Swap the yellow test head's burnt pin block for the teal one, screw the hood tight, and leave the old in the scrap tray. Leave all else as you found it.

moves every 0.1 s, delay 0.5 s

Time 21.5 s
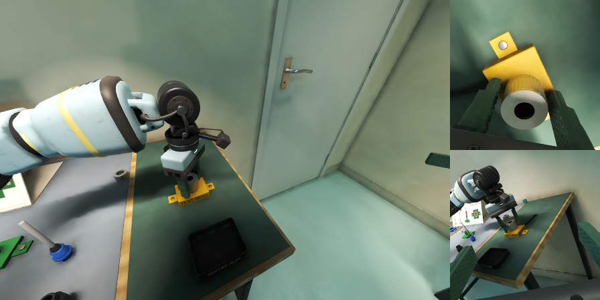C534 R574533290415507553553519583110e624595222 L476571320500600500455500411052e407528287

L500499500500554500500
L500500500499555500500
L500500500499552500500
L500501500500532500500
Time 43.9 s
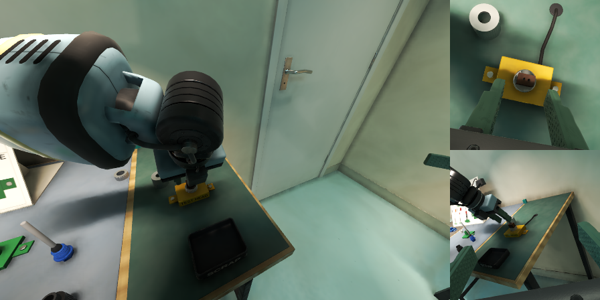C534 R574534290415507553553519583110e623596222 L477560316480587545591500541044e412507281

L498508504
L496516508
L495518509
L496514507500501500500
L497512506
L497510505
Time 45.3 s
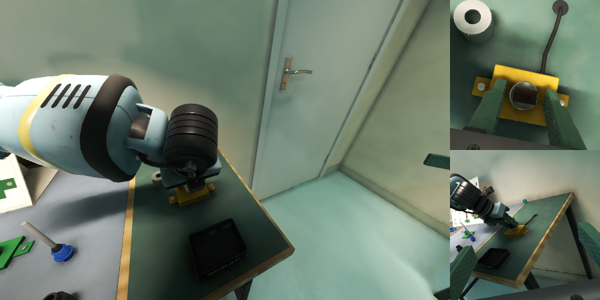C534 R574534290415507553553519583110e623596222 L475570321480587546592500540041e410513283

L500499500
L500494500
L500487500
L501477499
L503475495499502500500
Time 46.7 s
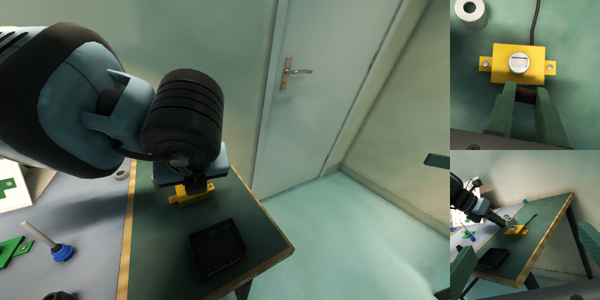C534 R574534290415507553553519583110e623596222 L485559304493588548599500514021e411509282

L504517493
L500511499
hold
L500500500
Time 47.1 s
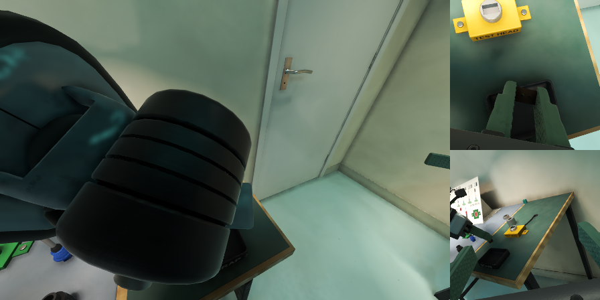C534 R574533290415507553553519583110e623596222 L493561289505587549599500490021e417508283

hold
L500502500
L500509500
L500517500e502506503
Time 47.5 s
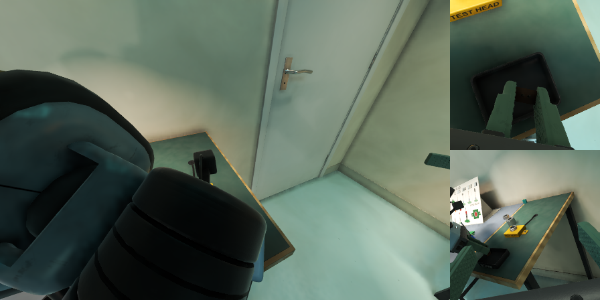C534 R574534290415507553553519583110e623596222 L495566286508587549599500483021e418511284

L500516500501501500500e503504502
L500512500
L500509500
L500508500
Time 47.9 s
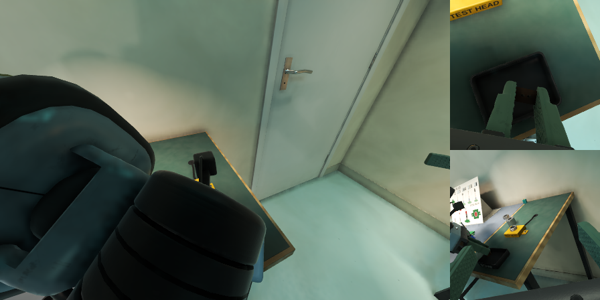C534 R574534290415507553553519583110e623596222 L495568286508587548599500483021e418512285

L500504500
hold
L500502500499500500500
hold
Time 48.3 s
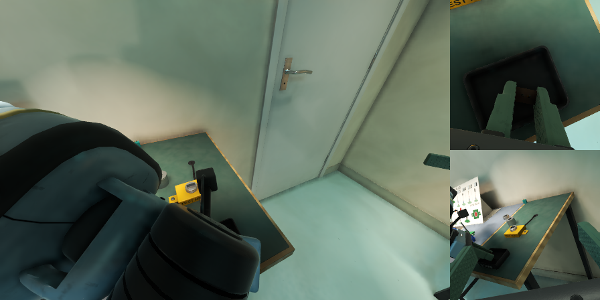C534 R574534291415507553553519583110e623596222 L495574286509587549598500483021e419514286

L500500500500500500500
hold
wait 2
L500500500500500500515
hold
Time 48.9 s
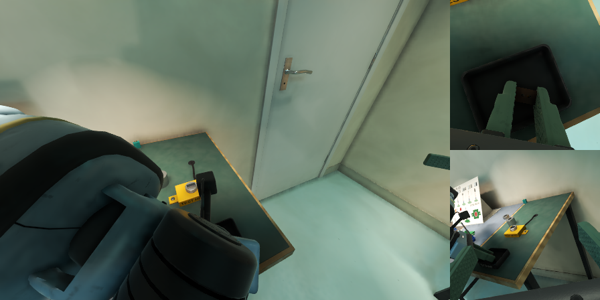C534 R574534290415507553553519583110e623596222 L495575286509586549598500483021e419515286

hold
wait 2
L500492500499500500500
L499482501
L493474508500498500500
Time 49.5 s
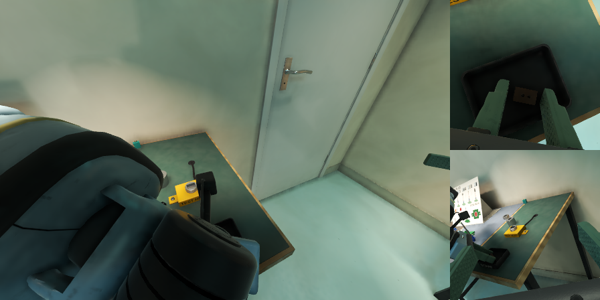C534 R574534290415507553553519583110e623596222 L495575286509586549598500483036e419515286

L485471516500497500500
L473479527500495501500
L464492537500493501500
L460500542500492501500e461510489
L460502542501492500503e467510488
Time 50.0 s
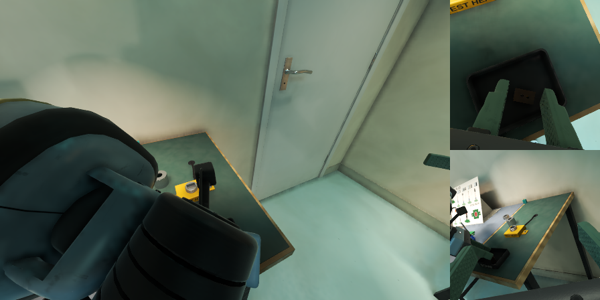C534 R574534290415507553553519583110e623596222 L494568287508587549599500484036e416512285

L460501541501492500500e471510488
L459502541501492501500e475510489
L460501541501492501500e478510490
L460501541501492501500e482508491
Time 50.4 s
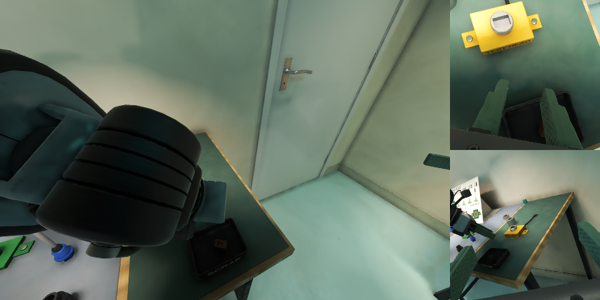C534 R574534290415507553553519583110e623596222 L480563302503587549600501493036e401513280

L460501542502492501500e485507492
L460501541502492500500
L460502541502492500500
L460501541502492501503
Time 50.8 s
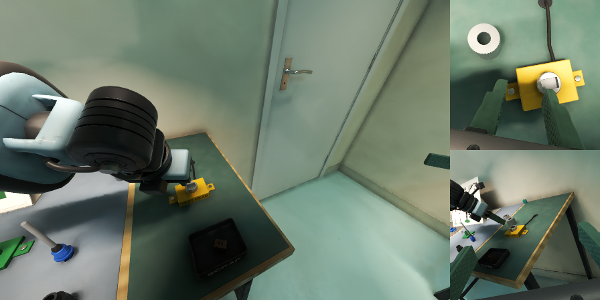C534 R574534290415507553553519583110e623596222 L461563323496586550600501507039e390518275

L460501541503492501500
L460501541503492501500
L461501541503493501500e503503503
L462500541503493501500e506501505
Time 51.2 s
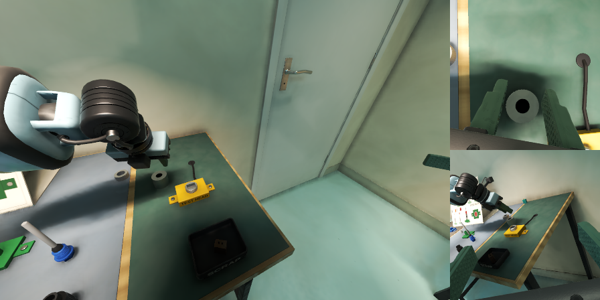C534 R574534291415507553553519583110e623596222 L446563339490585551599501517039e384522272

L462499541503493500500
L463500539503493500500
L470500532503494501500
L479499524502495501500
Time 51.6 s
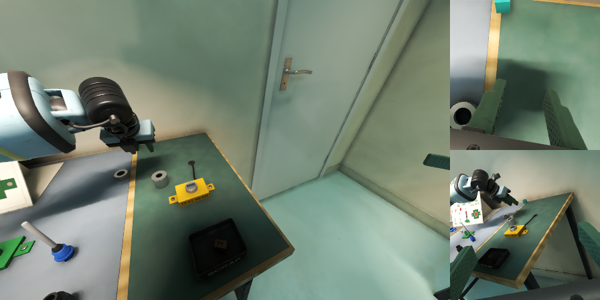C534 R574534291415507553553519583110e623596222 L428564357483584552596501529042e384524273

L489499513
hold
L501500501
hold
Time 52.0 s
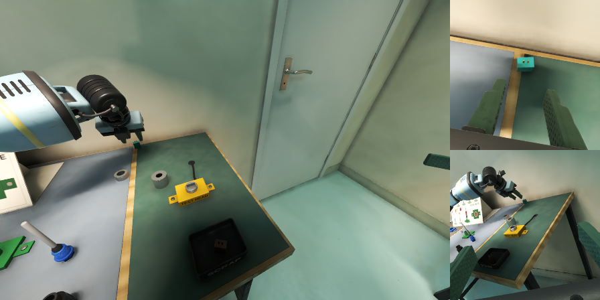C534 R574534290415507553553519583110e623596222 L413564374478582553592500538042e388526277

hold
L502510505501492500500
L505521511501483500500
L504526511500486500500
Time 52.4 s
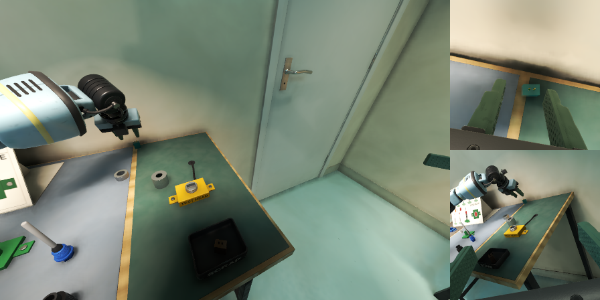C534 R574534290415507553553519583110e623596222 L410564377476581553591500541042e390527278

L500522507500494500500
L497513502
L499505501
hold
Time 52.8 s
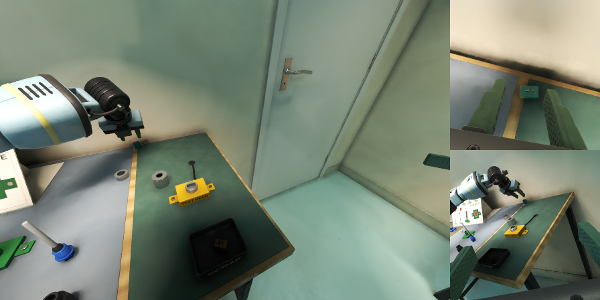C534 R574534291415507553553519583110e623596222 L411569380470581550586500551042e396529282

hold
L500500499500500500460
L500500499500500500460
L500500500500500500467
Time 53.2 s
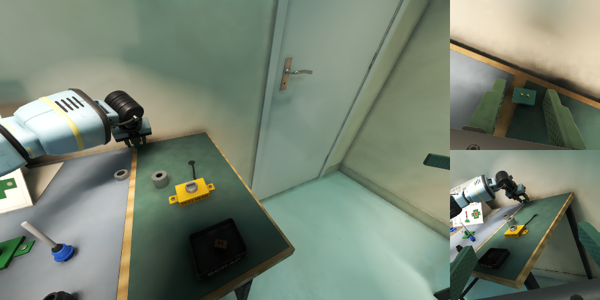C534 R574534290415507553553519583110e623596222 L411575382468581548583500556042e399532284

hold
L500499500
L500491500
L500480500
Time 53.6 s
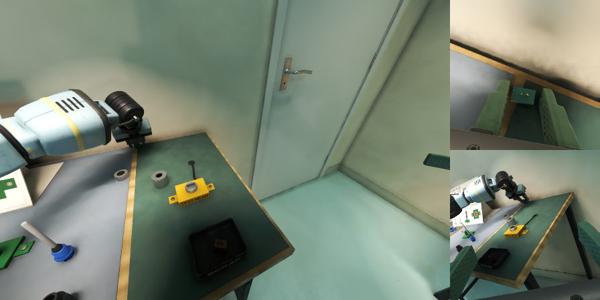C534 R574534290415507553553519583110e623596222 L411575381468581548583500556022e398532284

L503469498
L507463494
L518471485500501500500
L530487473500502500500e489486492
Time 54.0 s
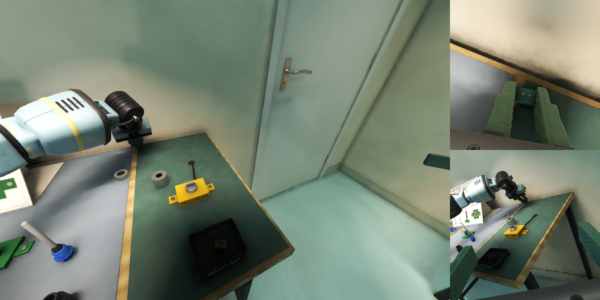C534 R574534290415507553553519583110e623596222 L411573381468581548583500556021e399531284

L536497467500503500500e488490491
L539499465499503500500e491492492
L539501465499503500500e497494497
L540500465e499493497
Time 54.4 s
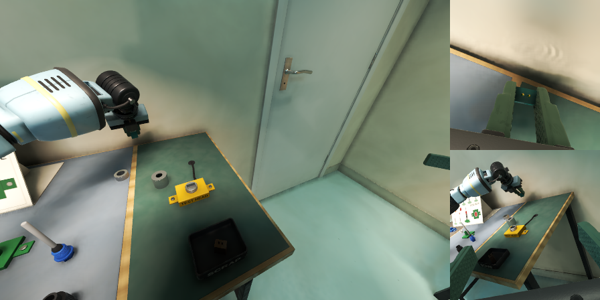C534 R574534291415507553553519583110e623596222 L415560378468581549583500555021e398525282

L539501465499502499500
L539501465499503499500
L540501465500504500500
L540500466500503500500
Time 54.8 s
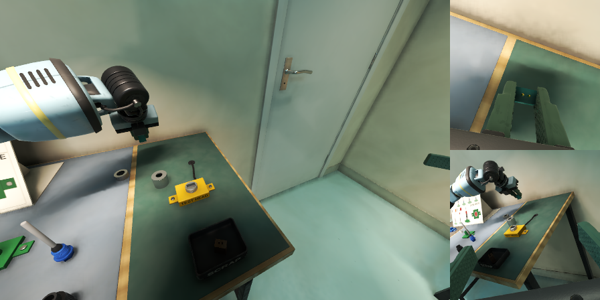C534 R574534290415507553553519583110e623596222 L431559363470581550586500551021e394521279

L540500465499503500500
L540500465499503500500e517491505
L538500466500503500500e519490505
L538500466500503500500
